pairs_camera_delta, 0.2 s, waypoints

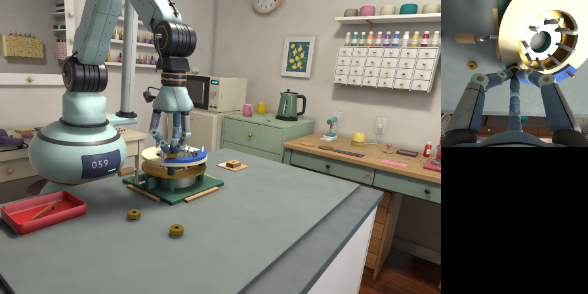R -119 1 747, -7 97 24, 91 -4 41, 8, tips 0 -13 146, 10 5 145, -9 6 146. Base. Camera 334, 7 -97 -25

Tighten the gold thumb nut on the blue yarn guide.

position x=-1 y=+3 z=+1 rotation rx=-1.7 ry=+27.1 rz=+7.1 grip=-8 thumb thumb_x=+0 thumb_y=+5 thumb_z=-2 index index_x=-6 index_y=-3 index_z=-3 middle middle_x=+5 middle_y=-3 middle_z=-3 | base forward=+0 left=+0 turn_left=+0.0
